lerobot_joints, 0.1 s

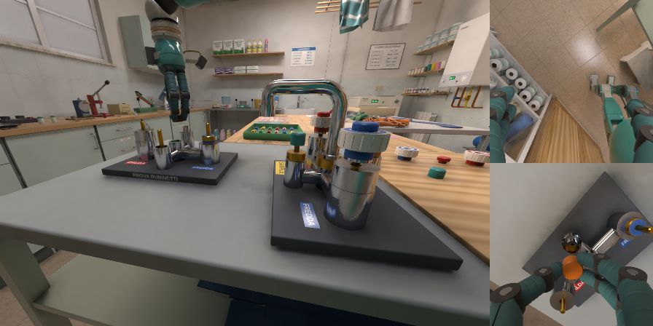R joints 120 51 -97 62 -67 86 38, 617 -195 980, -3 1 -100, -100 8 3, 15, tips 0 -17 145, 12 14 146, -12 16 147. L joints 99 118 -49 124 -56 106 -51, 301 380 1116, 0 0 -100, 0 -100 0, 126, tips 0 75 145, 12 -74 147, -12 -74 147. Torso joints 433. Base. Head -38 20. Camera 176 -58 1010, 74 -58 -34, -62 -79 0
{"right_j1.pos": 119.9, "right_j2.pos": 50.5, "right_j3.pos": -97.0, "right_j4.pos": 61.9, "right_j5.pos": -66.6, "right_j6.pos": 85.7, "right_j7.pos": 38.1, "right_grip.pos": 12, "right_thumb_x.pos": 0.0, "right_thumb_y.pos": -17.2, "right_thumb_z.pos": 145.1, "right_index_x.pos": 11.5, "right_index_y.pos": 14.1, "right_index_z.pos": 146.1, "right_middle_x.pos": -11.5, "right_middle_y.pos": 15.8, "right_middle_z.pos": 146.8, "left_j1.pos": 99.4, "left_j2.pos": 117.6, "left_j3.pos": -48.6, "left_j4.pos": 123.7, "left_j5.pos": -55.6, "left_j6.pos": 105.5, "left_j7.pos": -51.0, "left_grip.pos": 100, "left_thumb_x.pos": 0.0, "left_thumb_y.pos": 75.1, "left_thumb_z.pos": 145.4, "left_index_x.pos": 11.5, "left_index_y.pos": -74.0, "left_index_z.pos": 146.6, "left_middle_x.pos": -11.5, "left_middle_y.pos": -74.0, "left_middle_z.pos": 146.6, "t1.pos": 433.0, "forward.pos": 0.0, "left.pos": 0.0, "turn_left.pos": 0.0, "pan.pos": -38.1, "tilt.pos": 20.0}

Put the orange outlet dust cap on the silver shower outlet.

{"right_j1.pos": 119.2, "right_j2.pos": 52.4, "right_j3.pos": -96.6, "right_j4.pos": 63.3, "right_j5.pos": -66.4, "right_j6.pos": 84.8, "right_j7.pos": 37.5, "right_grip.pos": 0, "right_thumb_x.pos": 0.0, "right_thumb_y.pos": -2.3, "right_thumb_z.pos": 139.2, "right_index_x.pos": 11.5, "right_index_y.pos": 4.6, "right_index_z.pos": 142.5, "right_middle_x.pos": -11.5, "right_middle_y.pos": 2.9, "right_middle_z.pos": 141.9, "left_j1.pos": 99.5, "left_j2.pos": 117.5, "left_j3.pos": -48.5, "left_j4.pos": 123.7, "left_j5.pos": -55.5, "left_j6.pos": 105.6, "left_j7.pos": -50.8, "left_grip.pos": 100, "left_thumb_x.pos": 0.0, "left_thumb_y.pos": 75.1, "left_thumb_z.pos": 145.4, "left_index_x.pos": 11.5, "left_index_y.pos": -74.0, "left_index_z.pos": 146.6, "left_middle_x.pos": -11.5, "left_middle_y.pos": -74.0, "left_middle_z.pos": 146.6, "t1.pos": 433.0, "forward.pos": 0.0, "left.pos": 0.0, "turn_left.pos": 0.0, "pan.pos": -37.9, "tilt.pos": 19.9}
